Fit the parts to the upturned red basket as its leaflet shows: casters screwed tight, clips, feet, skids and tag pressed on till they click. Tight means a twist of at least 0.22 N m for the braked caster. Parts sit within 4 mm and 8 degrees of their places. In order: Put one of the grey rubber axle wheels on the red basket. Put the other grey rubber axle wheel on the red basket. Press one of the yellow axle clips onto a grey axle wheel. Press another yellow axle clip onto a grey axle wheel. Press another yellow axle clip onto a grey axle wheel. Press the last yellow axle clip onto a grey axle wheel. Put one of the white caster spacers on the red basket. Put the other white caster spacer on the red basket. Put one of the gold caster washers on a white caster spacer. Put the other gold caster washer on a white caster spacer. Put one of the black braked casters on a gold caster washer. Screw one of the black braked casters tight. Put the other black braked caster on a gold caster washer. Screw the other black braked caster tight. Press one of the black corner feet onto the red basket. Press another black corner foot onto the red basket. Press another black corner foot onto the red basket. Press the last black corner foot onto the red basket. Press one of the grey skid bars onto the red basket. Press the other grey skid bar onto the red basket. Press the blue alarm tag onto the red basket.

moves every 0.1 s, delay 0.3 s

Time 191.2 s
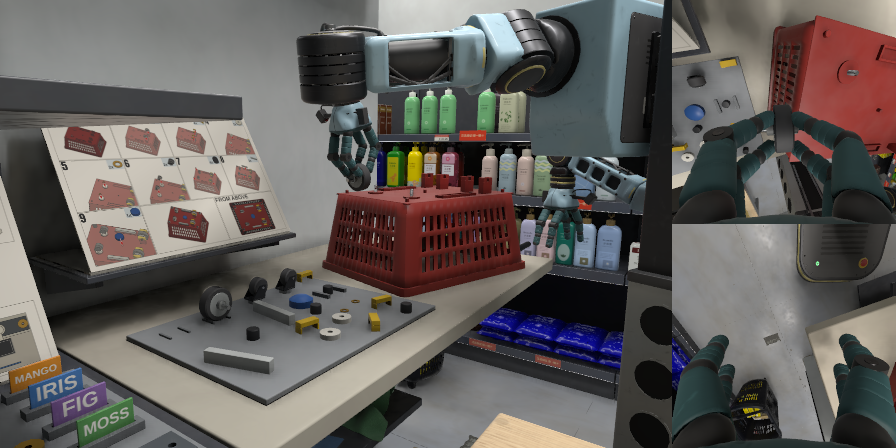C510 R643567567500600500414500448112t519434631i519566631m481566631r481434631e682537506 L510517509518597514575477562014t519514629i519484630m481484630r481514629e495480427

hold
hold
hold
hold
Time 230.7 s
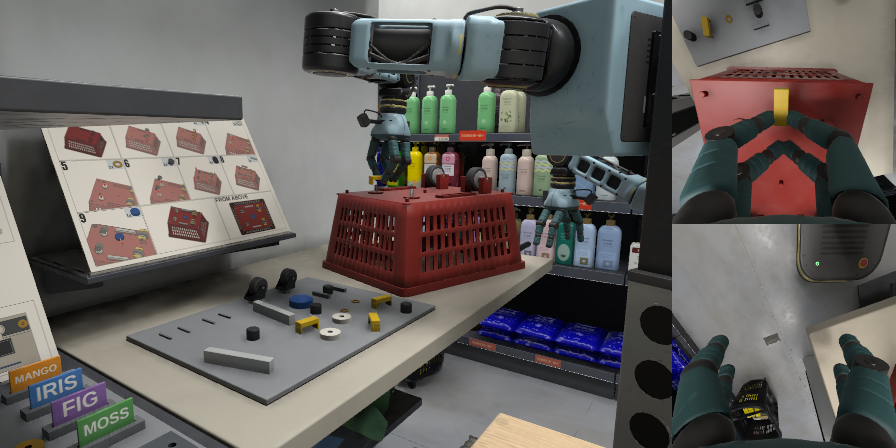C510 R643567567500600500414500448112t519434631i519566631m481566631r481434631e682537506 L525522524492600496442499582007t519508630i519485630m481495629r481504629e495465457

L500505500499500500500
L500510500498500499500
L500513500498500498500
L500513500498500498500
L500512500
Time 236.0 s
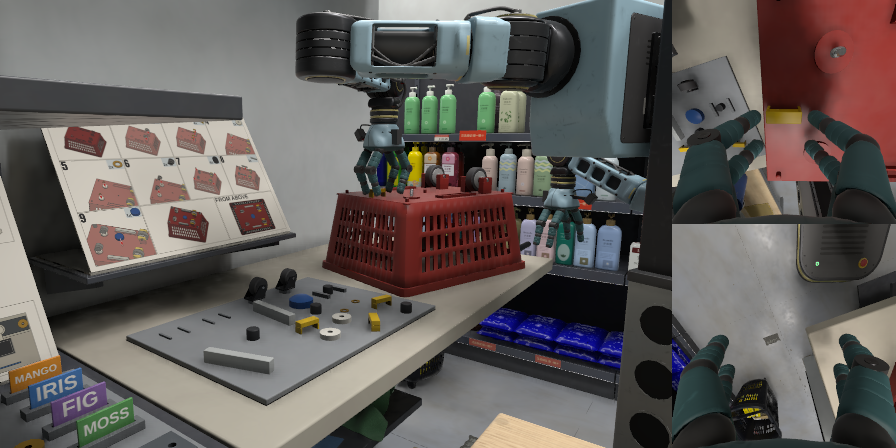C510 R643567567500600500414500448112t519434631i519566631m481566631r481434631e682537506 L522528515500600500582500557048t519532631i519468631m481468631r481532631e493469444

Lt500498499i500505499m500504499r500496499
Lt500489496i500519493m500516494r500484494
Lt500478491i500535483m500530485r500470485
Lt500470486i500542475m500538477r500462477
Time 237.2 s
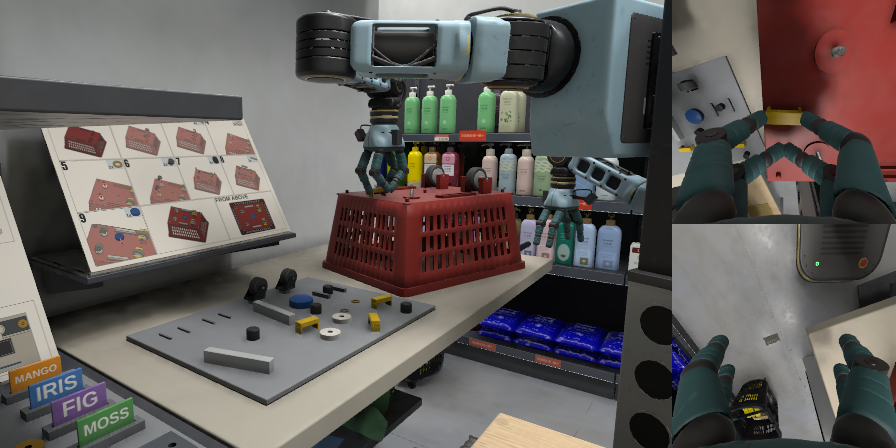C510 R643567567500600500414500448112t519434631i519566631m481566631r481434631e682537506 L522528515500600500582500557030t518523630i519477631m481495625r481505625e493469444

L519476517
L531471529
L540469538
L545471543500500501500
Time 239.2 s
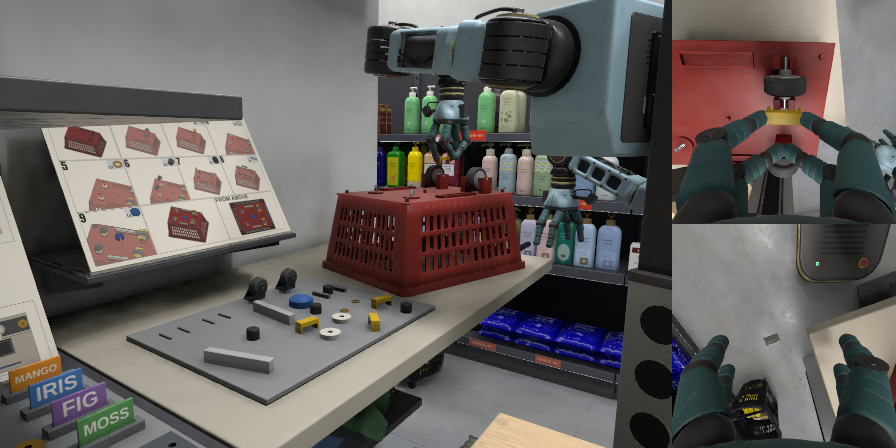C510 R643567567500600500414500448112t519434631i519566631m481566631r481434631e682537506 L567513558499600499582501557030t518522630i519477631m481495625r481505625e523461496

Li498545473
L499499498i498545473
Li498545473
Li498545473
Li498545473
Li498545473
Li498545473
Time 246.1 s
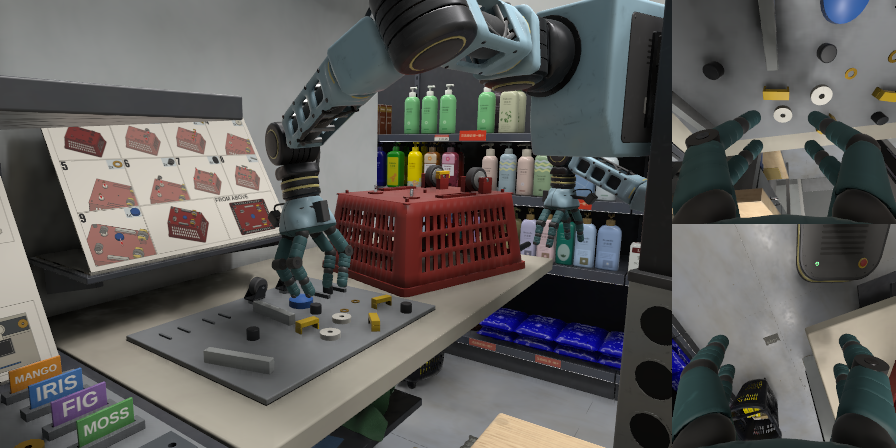C510 R643567566500600500414500448112t519434631i519566631m481566631r481434631e682537506 L489558433517597482574499567048t518532631i519468631m481468631r481532631e519471387

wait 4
L502499501
L503499502
hold
hold
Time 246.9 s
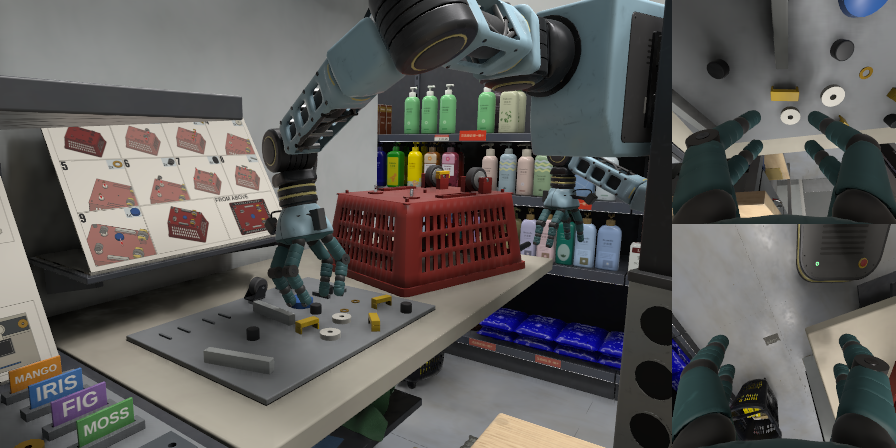C510 R643567567500600500414500448112t519434631i519566631m481566631r481434631e682537506 L488560431517597481574500567048t518532631i519468631m481468631r481532631e519471387

hold
L501506500
L500513499
L500520499
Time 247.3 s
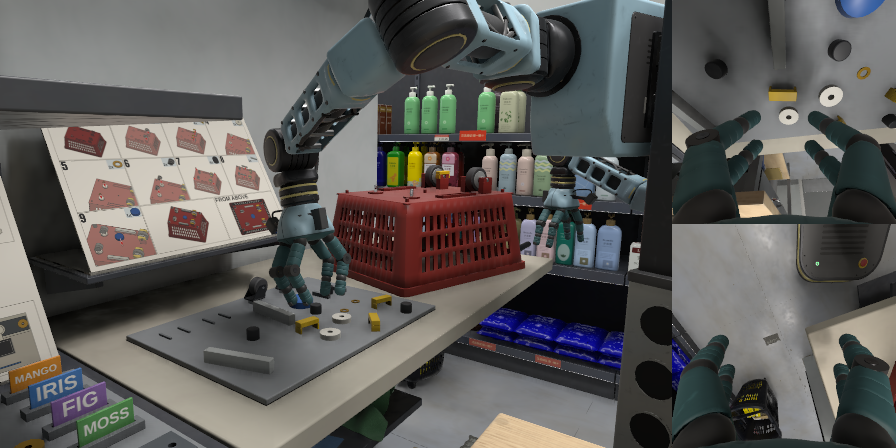C510 R643567567500600500414500448112t519434631i519566631m481566631r481434631e682537506 L488559432517597481574500567048t518532631i519468631m481468631r481532631e519471387

L499522500
L500520500
L500516500
L501509499501501501500
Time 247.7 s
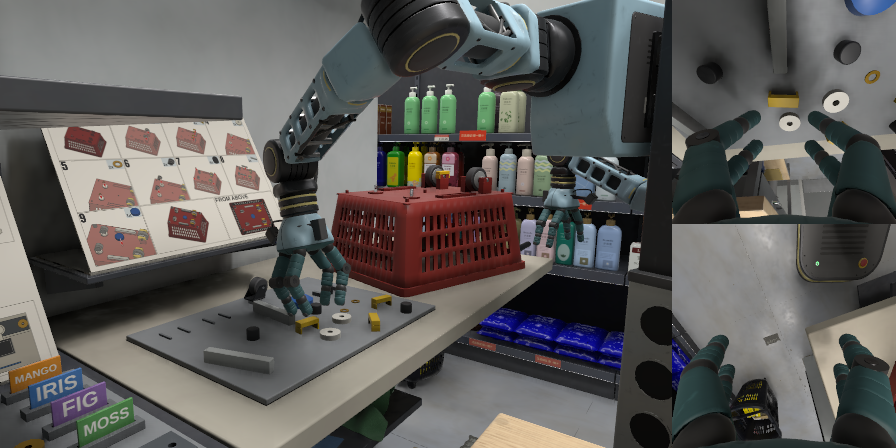C510 R643567567500600500414500448112t519434631i519566631m481566631r481434631e682537506 L488564432517597481574500567048t518532631i519468631m481468631r481532631e517471389

L502504499
hold
L501499500500500500500t500494500i500506500m500506500r500494500
Lt500488500i500512500m500512500r500488500
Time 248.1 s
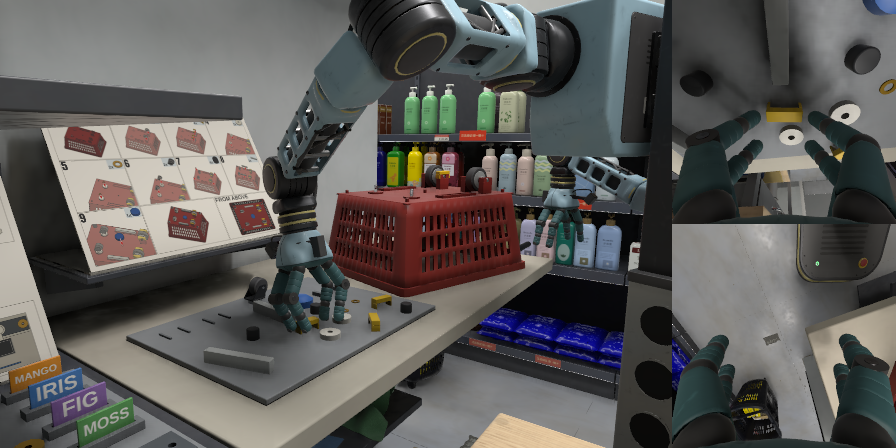C510 R643567567500600500414500448112t519434631i519566631m481566631r481434631e682537506 L488570432517597481575500566048t518532631i519468631m481468631r481532631e514472391

hold
Lt500497500i500502500m500502500r500498500
Lt500492497i500513496m500511496r500489496
L501500500t500481492i500530487m500526488r500474488
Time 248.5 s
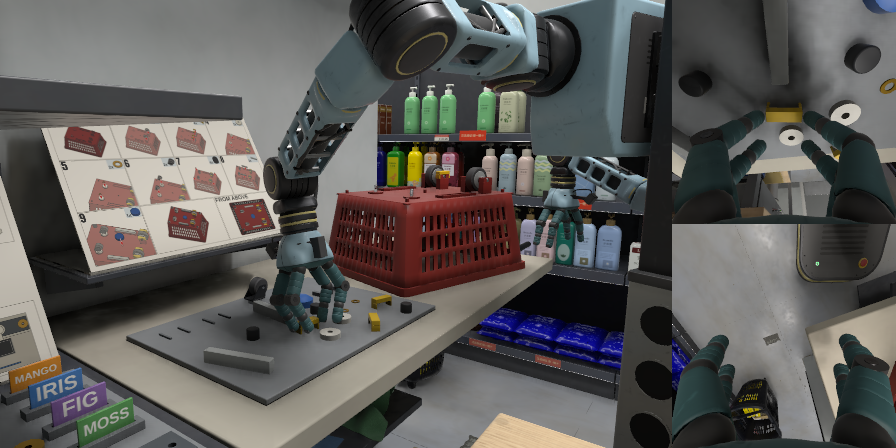C510 R643567567500600500414500448112t519434631i519566631m481566631r481434631e682537506 L488570432517597482575500566035t518525631i519474631m481474631r481526631e514472391

Lt500471486i500543475m500540476r500460476
Lm500531481r500469481
Lt500471487i500546473m500523486r500477486
Lr500478486
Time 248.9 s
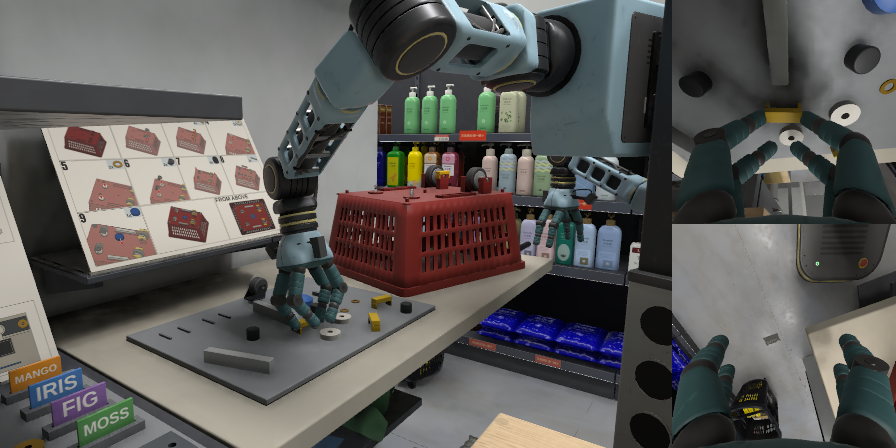C510 R643567567500600500414500448112t519434631i519566631m481566631r481434631e682537506 L488570432517597482575500566031t518522630i519475631m481491626r481509626e514472391

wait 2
L502493501
L503487503500499500500e506501495
L507479513500495500500e505501495
L512473525500490500500e502502498
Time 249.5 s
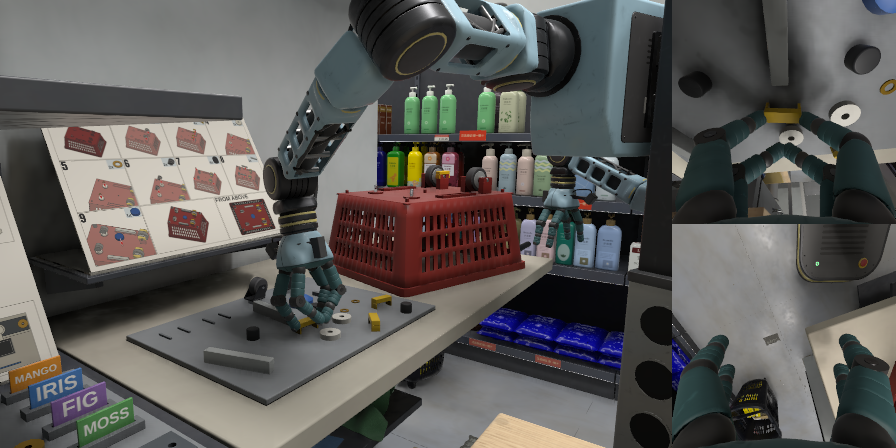C510 R643567567500600500414500448112t519434631i519566631m481566631r481434631e682537506 L488570432517597482575500566030t518521629i519475631m481495625r481505625e514472391

L518467541500482500500e496503504
L522463551500475500500e491503508
L524460558499469500500e487503512
L526460560499465499500e484504516
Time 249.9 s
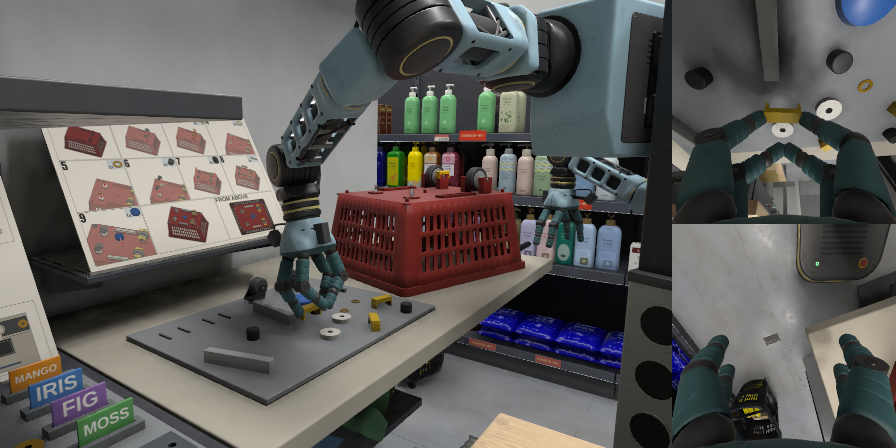C510 R643567566500600500414500448112t519434631i519566631m481566631r481434631e682537506 L490564436517597483571500570030t518521629i519475631m481495625r481505625e516472390

L526460561500462499500
L526461561500460499500
L526462560500458499500
L525462559500457499500
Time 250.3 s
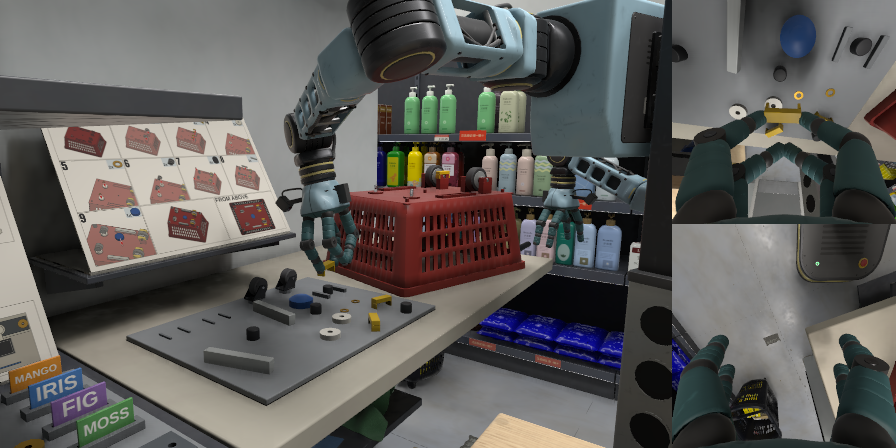C510 R643567567500600500414500448112t519434631i519566631m481566631r481434631e682537506 L498551455521597489544501590030t518521629i519476631m481495625r481505625e512473393

L525463558500456499500
L524464557500456499500
L524466557500457499500
L524468557501457499500
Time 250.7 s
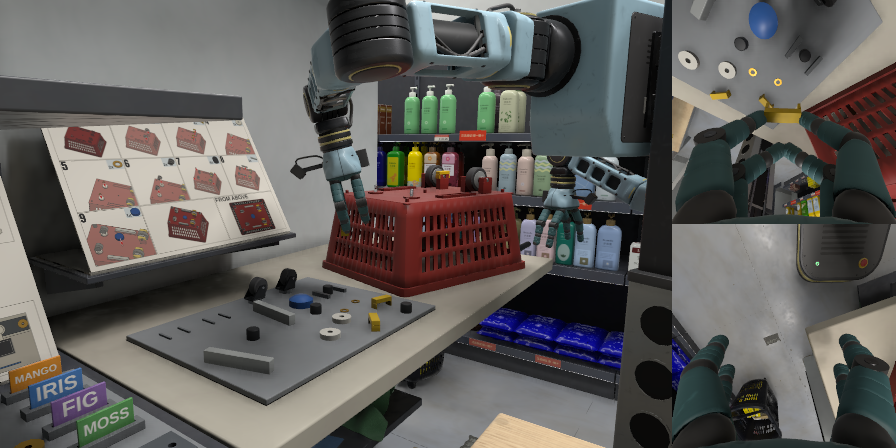C510 R643567567500600500414500448112t519434631i519566631m481566631r481434631e682537506 L506537476524597500496501600030t518521629i519476631m481495625r481505625e506473401

L525470558501457499500
L526473558501456499500e485487551
L528477560501456499500
L530480561501457500500
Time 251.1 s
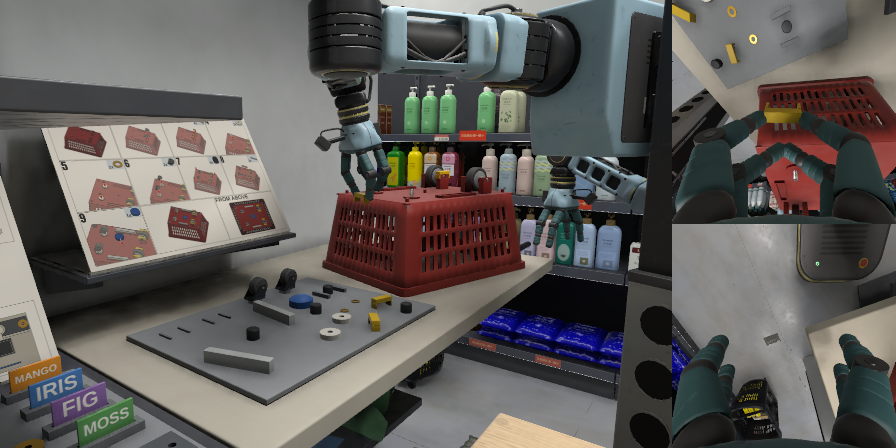C510 R643567567500600500414500448112t519434631i519566631m481566631r481434631e682537506 L514525496521597511446502584030t518521629i519475631m481495625r481505625e499471414

L533484563501457500500
L534486565501457500500
L536488567501457499500e512481580
L537489568501458500500e522481582
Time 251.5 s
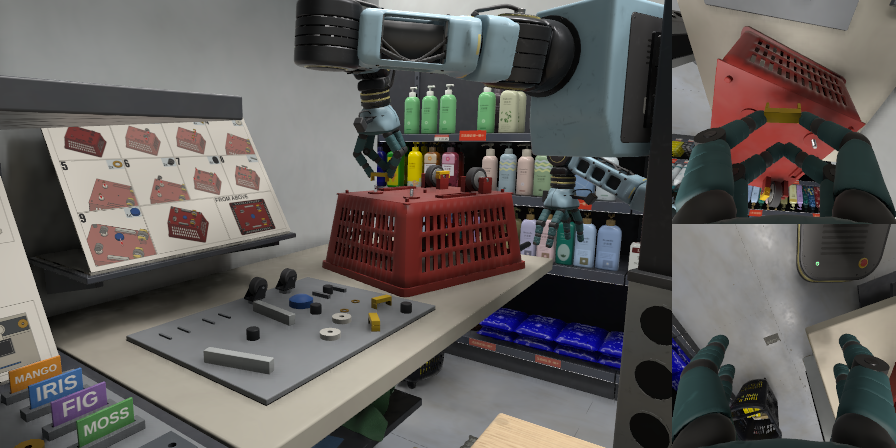C510 R643567567500600500414500448112t519434631i519566631m481566631r481434631e682537506 L523517517512597520411502546030t518521629i519475631m481495625r481505625e494466433

L537489568502460500500e531482579
L537490567502462500500t501472488e539486575
L536491564502467500500
L533494559502471500500
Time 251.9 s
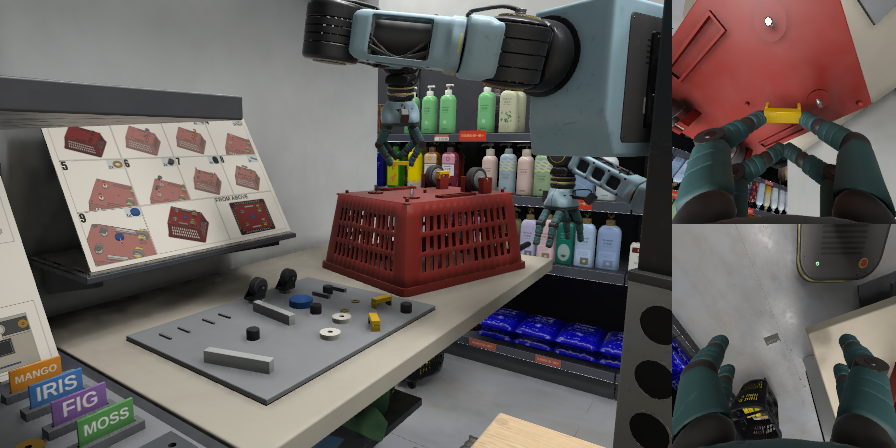C510 R643567567500600500414500448112t519434631i519566631m481566631r481434631e682537506 L535513540501597523400502496030t518521629i519475631m481495625r481505625e497460461

L528497551502478500500
L523500542502484500500
L517503530502490500500
L511505519
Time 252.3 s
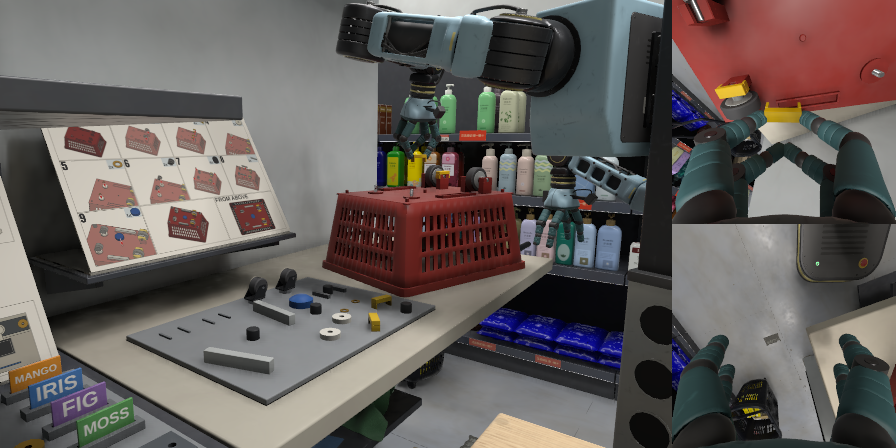C510 R643567567500600500414500448112t519434631i519566631m481566631r481434631e682537506 L547510563491597521410502456030t519522630i519476631m481495625r481505625e512456486

L505504509
hold
hold
L499500499
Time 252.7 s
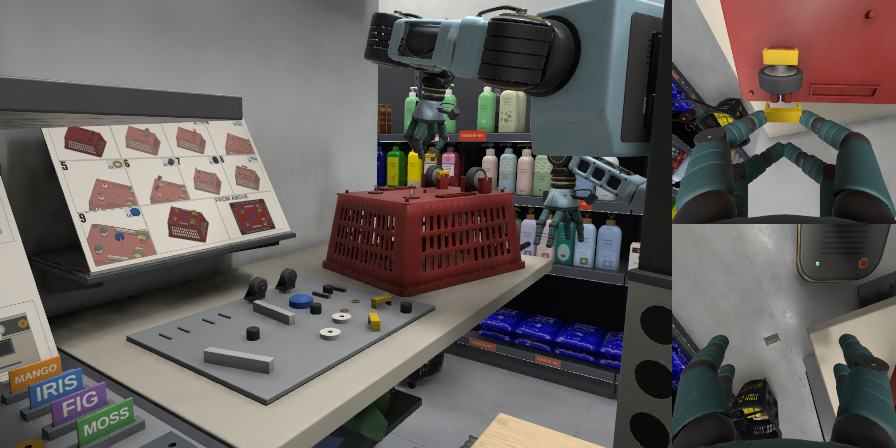C510 R643567567500600500414500448112t519434631i519566631m481566631r481434631e682537506 L554511575488597520418502443030t519522630i519476631m481495625r481505625e524456496

hold
hold
hold
L499500498
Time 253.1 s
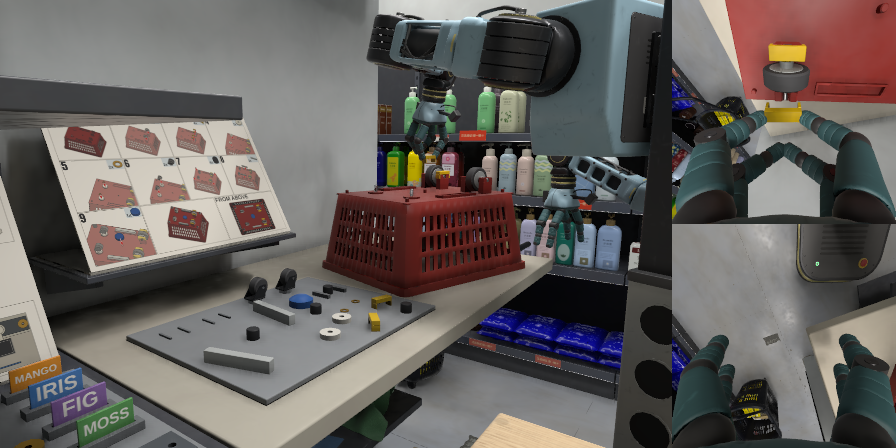C510 R643567567500600500414500448112t519434631i519566631m481566631r481434631e682537506 L554511577488597521418503443030t519522630i519476631m481495625r481505625e525457497

L499499497t499472488i501545472r500477485
hold
L499499498
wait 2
L500505498
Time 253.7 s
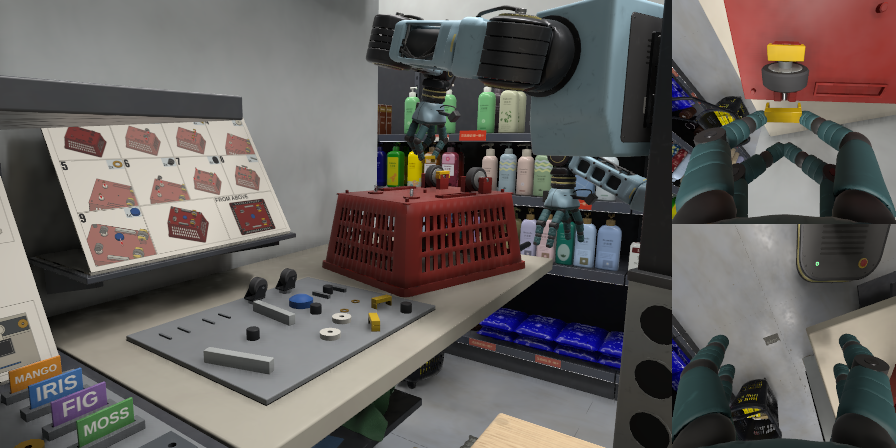C510 R643567567500600500414500448112t519434631i519566631m481566631r481434631e682537506 L554511576488597521418503443030t519522630i519476631m481495625r481505625e524457497

L500511498500501500500
L500515498
L500515498
L500513498501501500500
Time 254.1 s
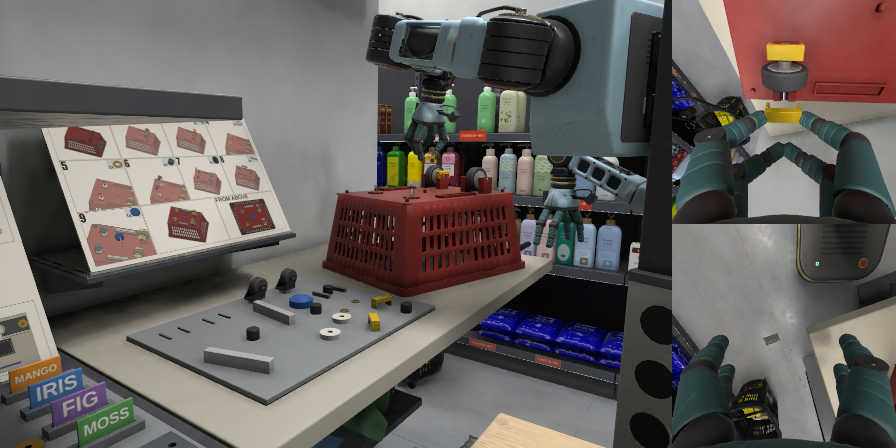C510 R643567567500600500414500448112t519434631i519566631m481566631r481434631e682537506 L554512576488597521418503443030t518522630i519476631m481495625r481505625e524457497

L500511499
L499510499
L499510498
L500510498
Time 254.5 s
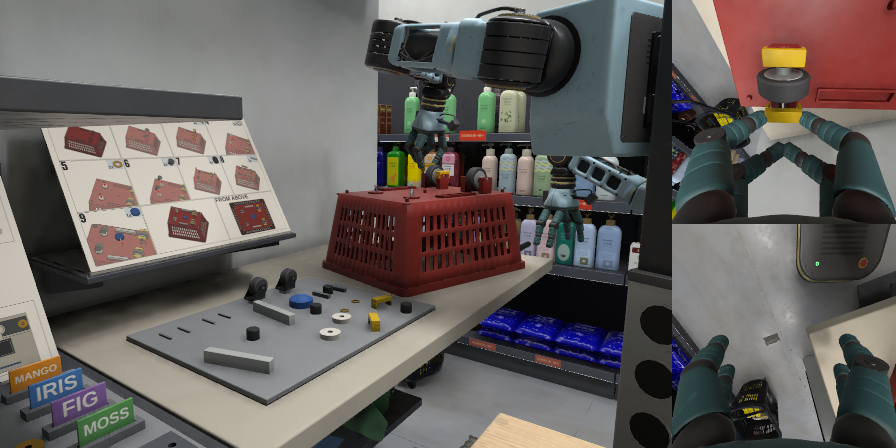C510 R643567567500600500414500448112t519434631i519566631m481566631r481434631e682537506 L554517576488597522418503443030t518522630i519476631m481495625r481505625e524459497

L500508498
L500506498
hold
L500501498
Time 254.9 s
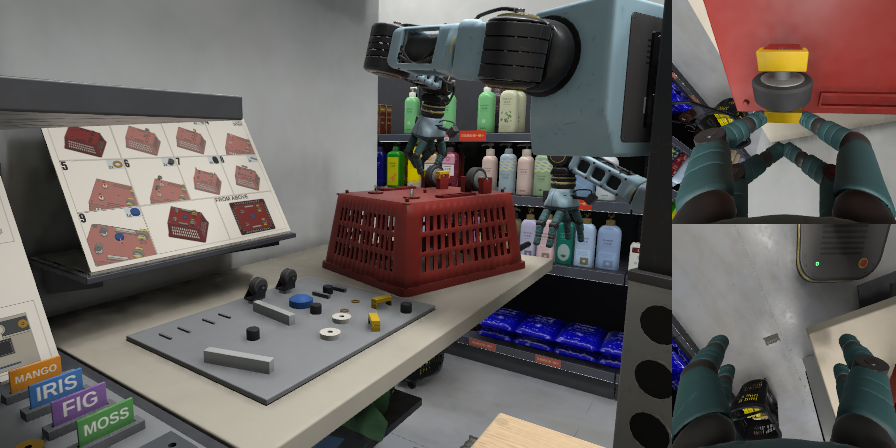C510 R643567567500600500414500448112t519434631i519566631m481566631r481434631e682537506 L554520576488597522417503444030t518522630i519476631m481495625r481505625e523461497

L500496498
L500496498
hold
hold
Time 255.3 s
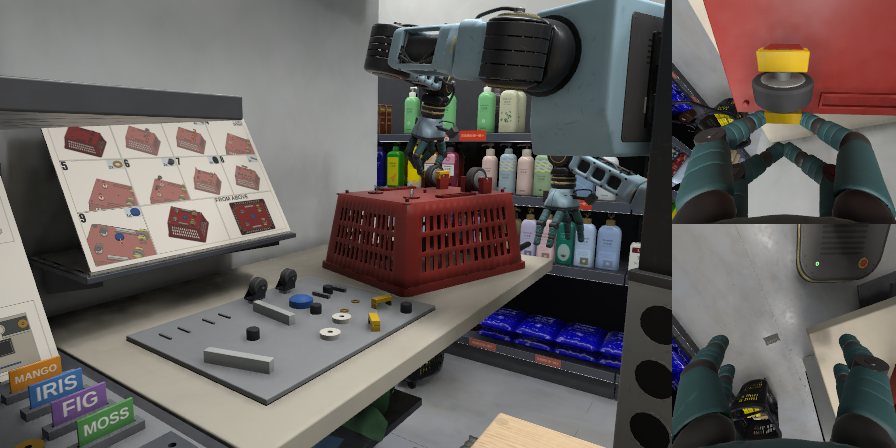C510 R643567567500600500414500448112t519434631i519566631m481566631r481434631e682537506 L554521576488597522417503444030t518522630i519476631m481495625r481505625e523461497

Lt500478492i500537481m500518489r500482489
Lt500492498i500514496m500506497r500494497
Lt500501500i500499500m500499500r500501500
Lt500503500i500497500m500497500r500503500
Lt500505500i500495500m500495500r500505500
Lt500510500i500492499m500483503r500517503
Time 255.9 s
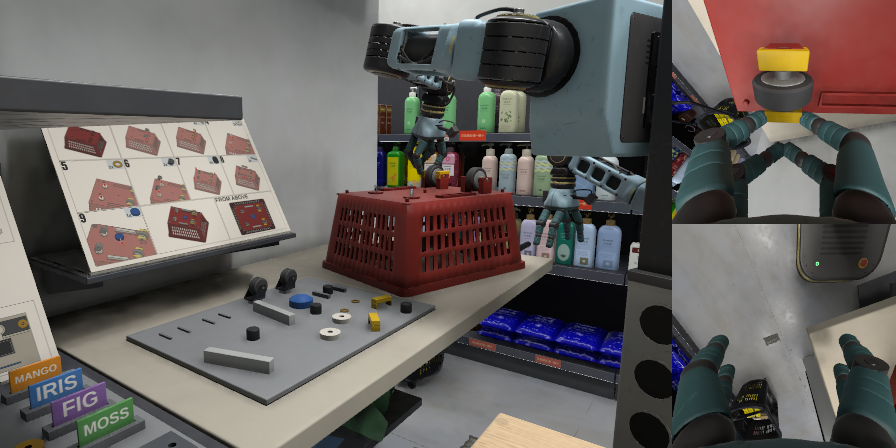C510 R643567567500600500414500448112t519434631i519566631m481566631r481434631e682537506 L554520576488597522417503444031t518523630i519476631m481495626r481505625e523461497

Lt500508501i500492500m500481505r500519505
Lt500503500i500498500m500482504r500518504
Lt500499501m500488503r500512503
hold
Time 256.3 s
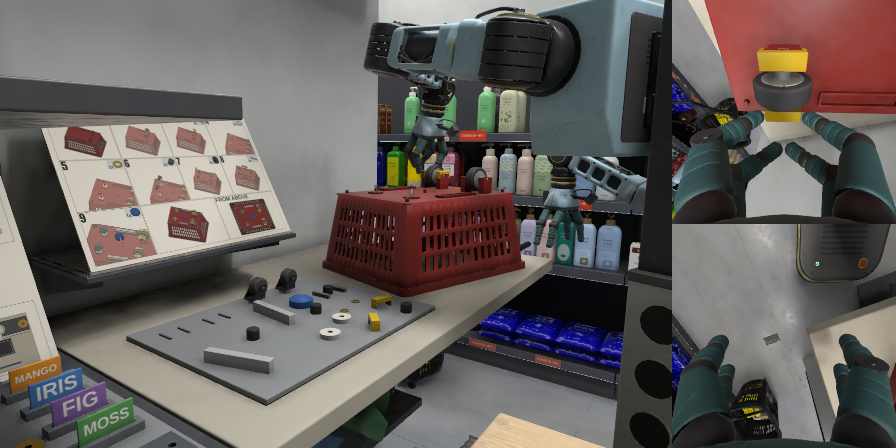C510 R643567567500600500414500448112t519434631i519566631m481566631r481434631e682537506 L554520576488597522417503444042t518528630i519470631m481489626r481511626e523461497

L500498498i500502500m500496501r500504501
L500492499
L500484499
L500470499
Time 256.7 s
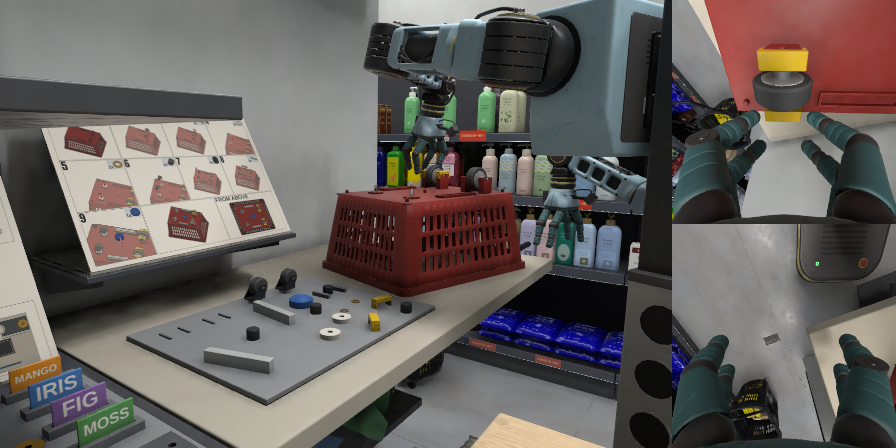C510 R643567567500600500414500448112t519434631i519566631m481566631r481434631e682537506 L554520576488597522417503444047t518531631i519468631m481471631r481529631e523461497

L500460498
L500463498
L500475498
L500488499
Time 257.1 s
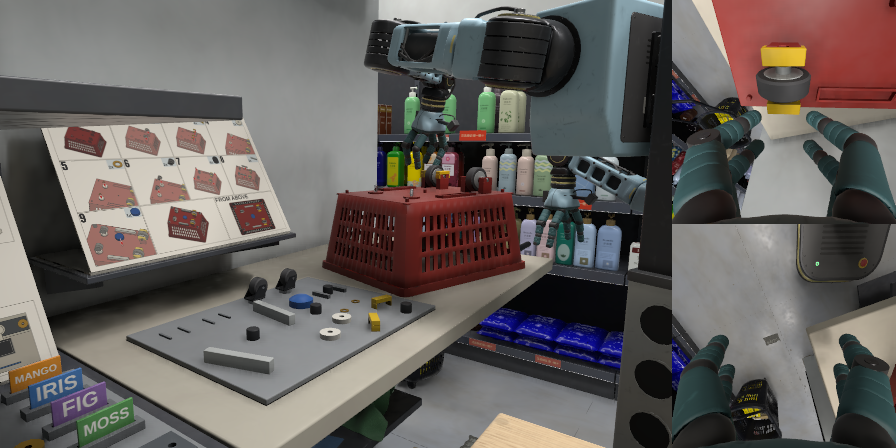C510 R643567567500600500414500448112t519434631i519566631m481566631r481434631e682537506 L554515576488597522417503444046t518531631i519469631m481470631r481530631e524459497

hold
L500498499
hold
hold
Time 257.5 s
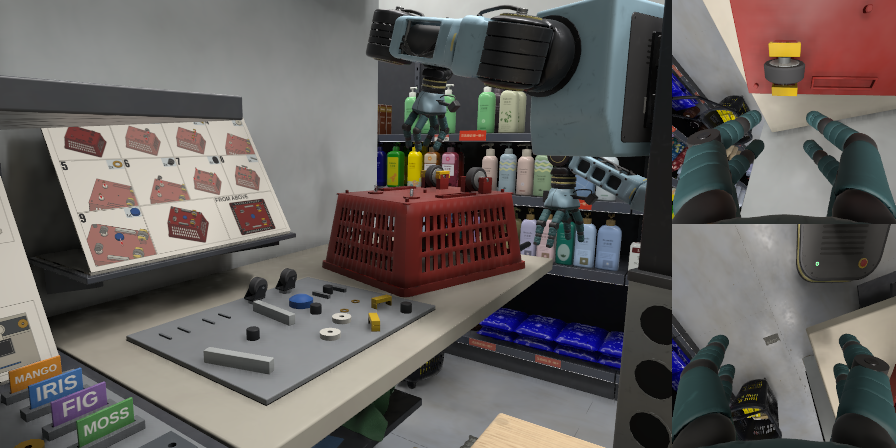C510 R643567567500600500414500448112t519434631i519566631m481566631r481434631e682537506 L554505576488597522417503444046t518531631i519469631m481469631r481531631e524455496

hold
hold
B496499500
B484495500
B469489500
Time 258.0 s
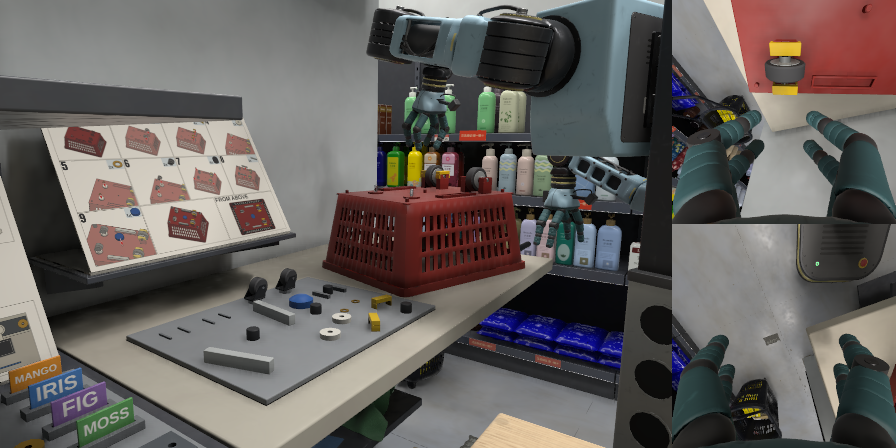C510 R643567567500600500414500448112t519434631i519566631m481566631r481434631e682537506 L554505576488597522417503444046t518531631i519469631m481469631r481531631e525454496

L505496494500500501500 B459486500
L506496494 B458486499
L502499498 B466488499
B481493500
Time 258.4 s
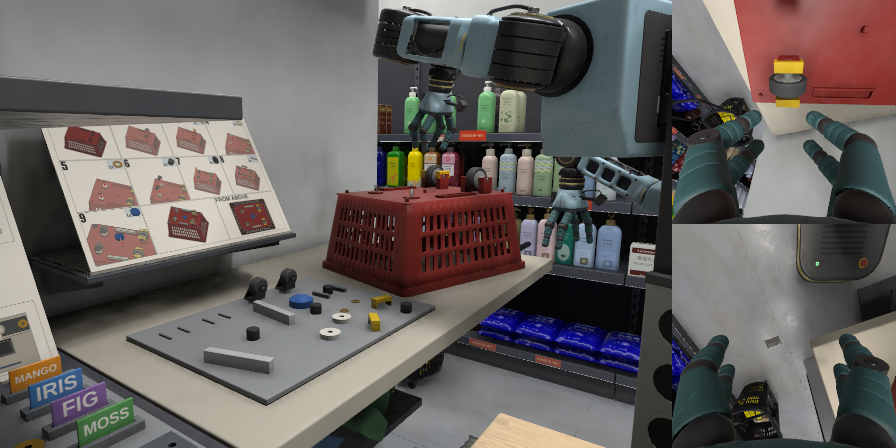C510 R649567561501600499414500448112t519434631i519566631m481566631r481434631e688537501 L560505571489597522417503444046t518531631i519469631m481469631r481531631e530454491

hold
hold
hold
hold
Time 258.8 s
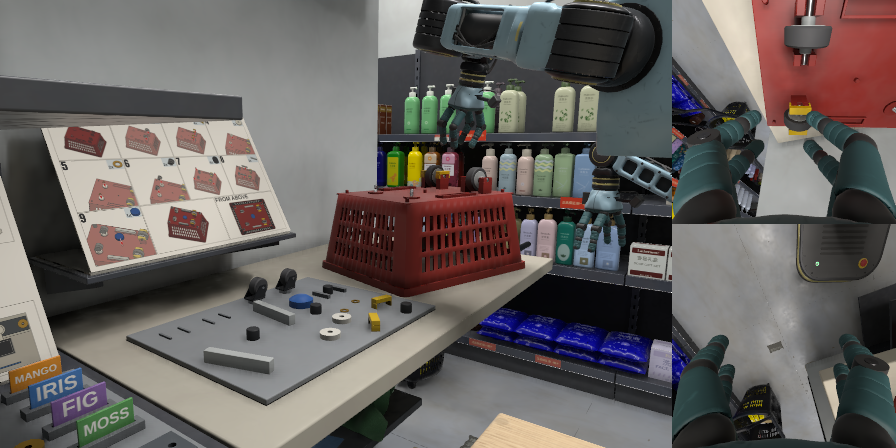C510 R662567552499600500414500449112t519434631i519566631m481566631r481434631e699537492 L573504561487597522417502444046t518531631i519469631m481469631r481531631e542454482

hold
hold
hold
hold
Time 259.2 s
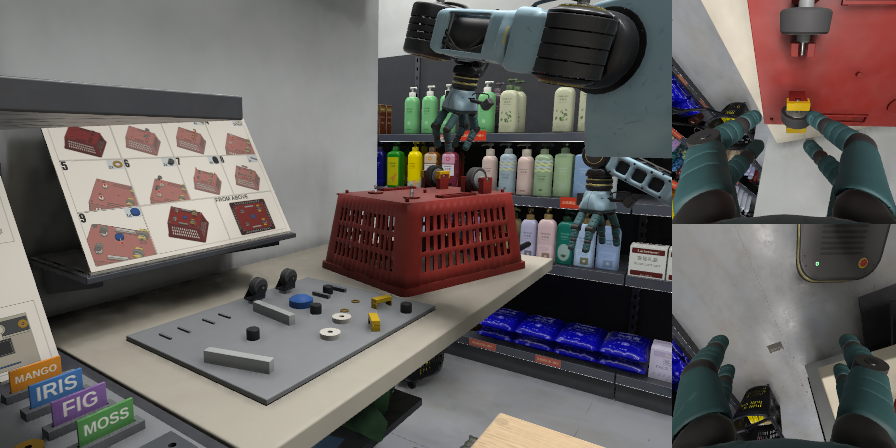C510 R660567553500600500414500449112t519434631i519566631m481566631r481434631e699537492 L571505563488597522417502444046t518531631i519469631m481469631r481531631e542454482

hold
hold
hold
hold
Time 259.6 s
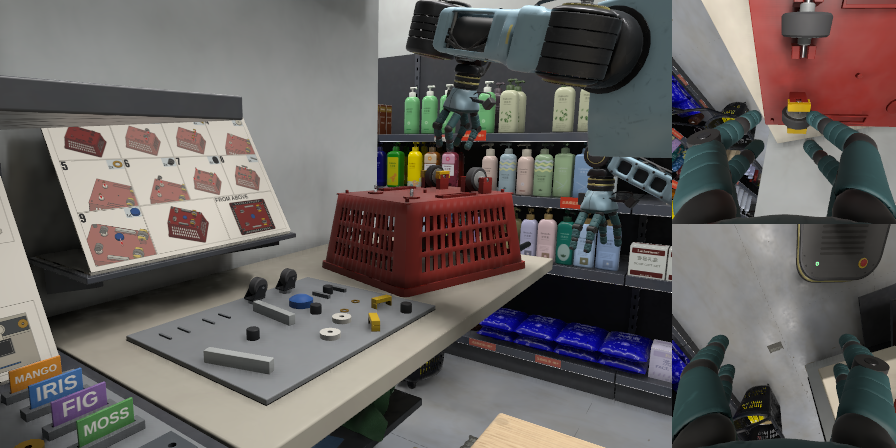C510 R660567553500600500414500449112t519434631i519566631m481566631r481434631e699537492 L571505563488597522417502444046t518531631i519469631m481469631r481531631e542454482

L497501493500502500500t500501500i500499500m500498500r500502500
L492503486500504500500
L484506472499509499500
L477509459498513499500
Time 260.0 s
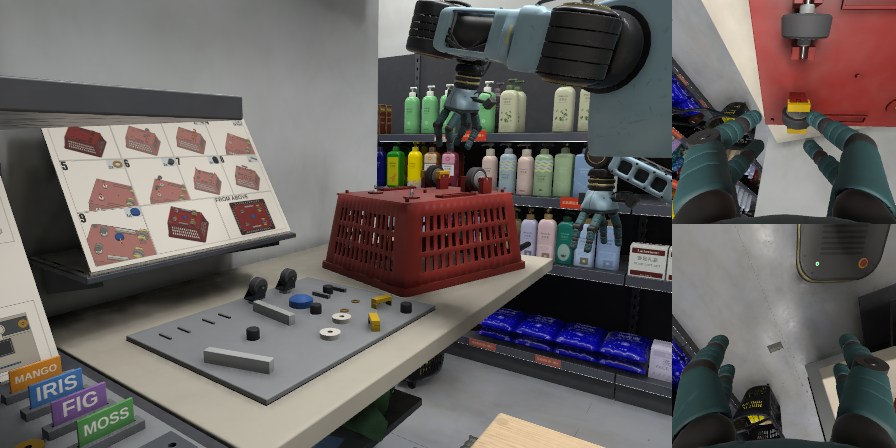C510 R660567553500600500414500449112t519434631i519566631m481566631r481434631e699537492 L571505562488597522417502444046t518531631i519469631m481469631r481531631e542454482

L470512446497520499500
L465514437497525499500
L462515432496529499500
L462516430495532499500
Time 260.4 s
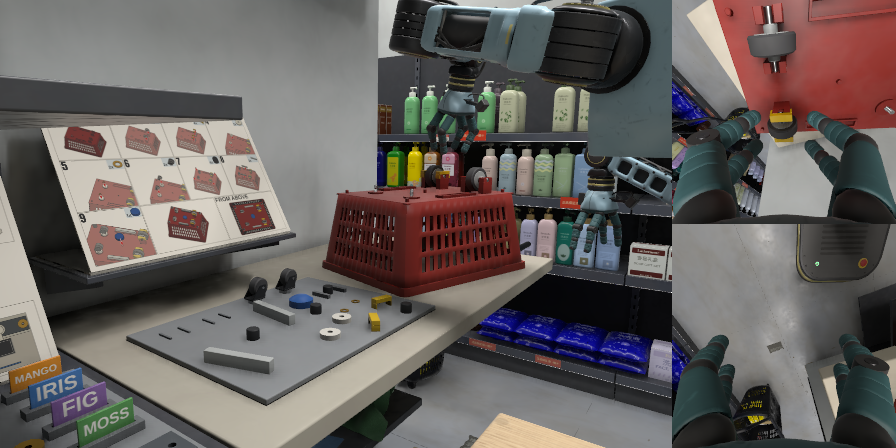C510 R660567553500600500414500449112t519434631i519566631m481566631r481434631e699537492 L565507553491597522411502454047t518532631i519468631m481468631r481532631e533455476

L463516430494535500500
L463515430494536500500
L464515430494537501500
L464516430495538501500
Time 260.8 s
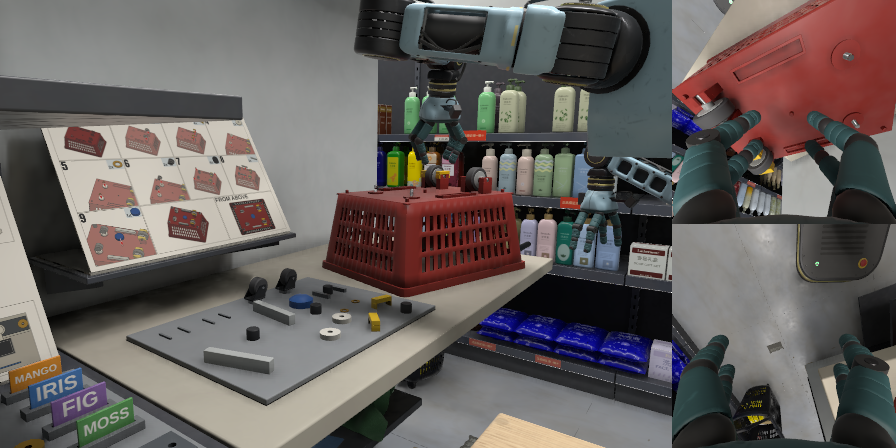C510 R660567553500600500414500449112t519434631i519566631m481566631r481434631e699537492 L552513530499598521401502487047t518532631i519468631m481468631r481532631e517459454

L465518430495539502500
L466521431495540503500
L468524434495539503500
L470528437495537504500
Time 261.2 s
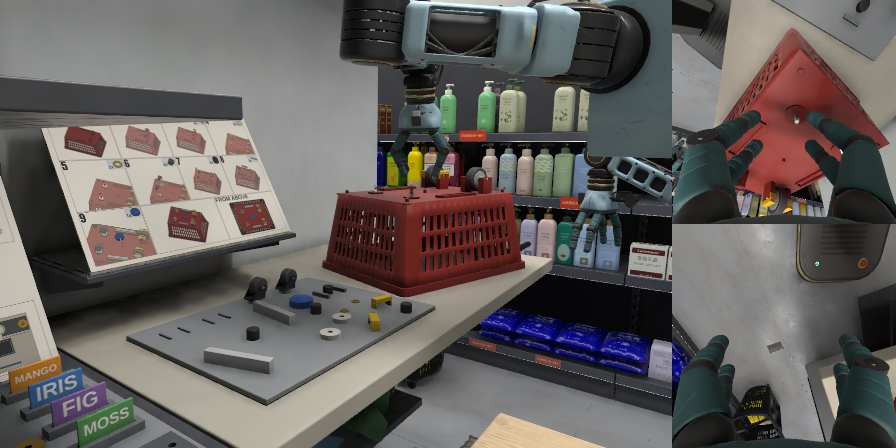C510 R660567553500600500414500449112t519434631i519566631m481566631r481434631e699537492 L539518506506599514405501532047t518532631i519468631m481468631r481532631e510465429

L472533440496536504500
L474539440496535504500
L478543439497535504500
L482544437498534504500e532506453
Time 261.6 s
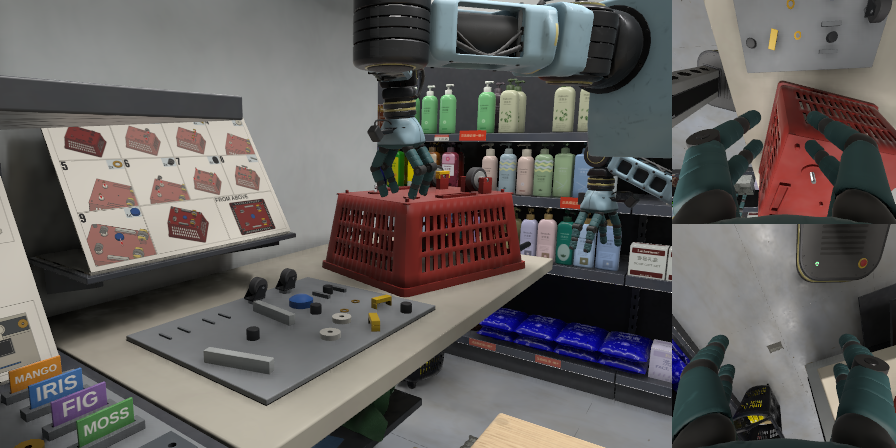C510 R660567553500600500414500449112t519434631i519566631m481566631r481434631e699537492 L527527483507600507429500571047t518532631i519468631m481468631r481532631e513470406

L487544436499531505500e536504454
L490544436499528505500e538501457
L493541442499524504500
L495537450499519503500
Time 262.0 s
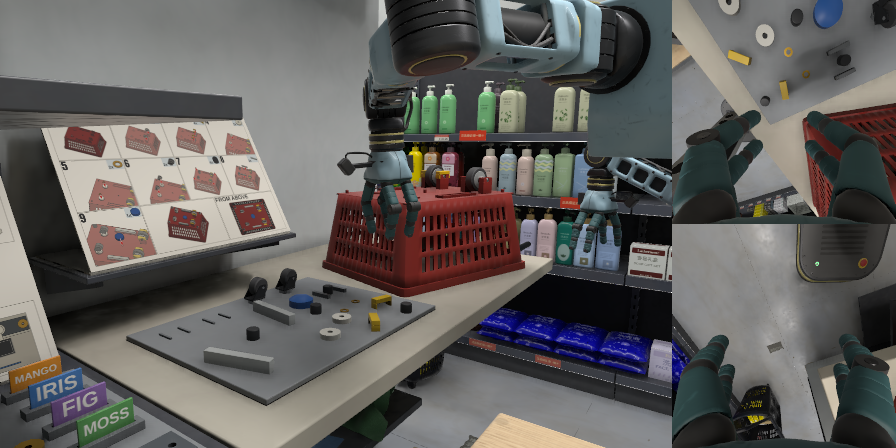C510 R660567553500600500414500449112t519434631i519566631m481566631r481434631e699537492 L519542462504600502464500593048t518532631i519468631m481468631r481532631e522472388

L497528465499511502500
L499520478
L500511489
hold
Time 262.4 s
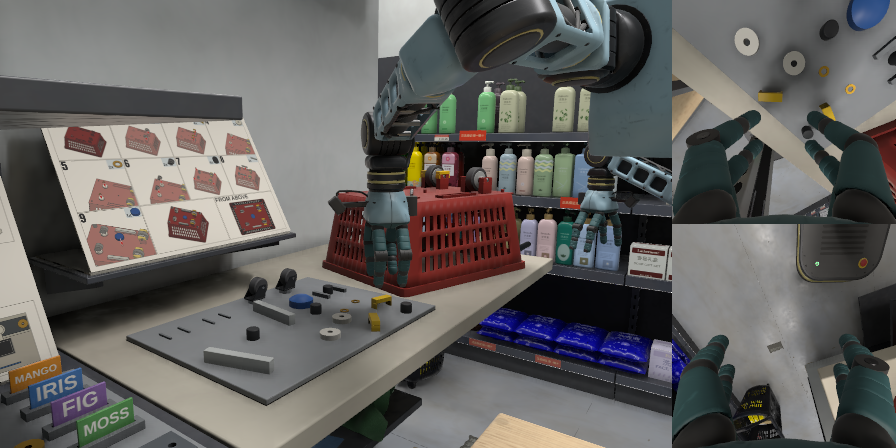C510 R660567553500600500414500449112t519434631i519566631m481566631r481434631e699537492 L516557442501600501492499600048t518532631i519468631m481468631r481532631e534472375

L501501499500500500500
hold
hold
hold
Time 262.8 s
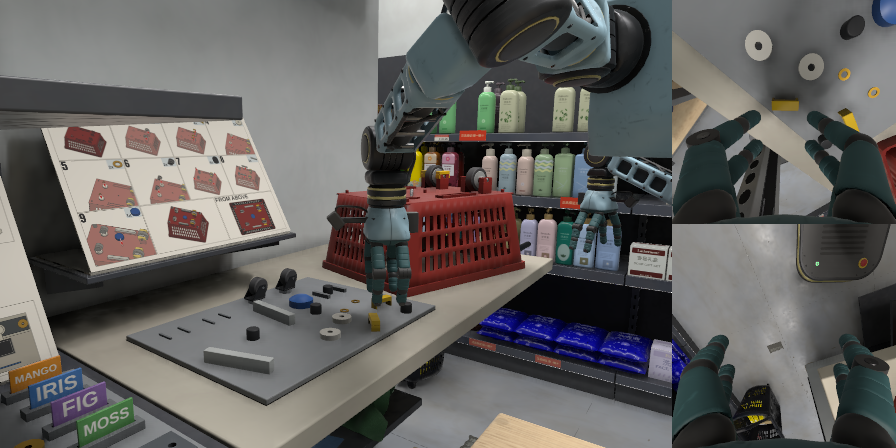C510 R660567553500600500414500449112t519434631i519566631m481566631r481434631e699537492 L516561438500600500494500600048t518532631i519468631m481468631r481532631e536471373

hold
hold
L502499501
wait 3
L501506500
L501513500
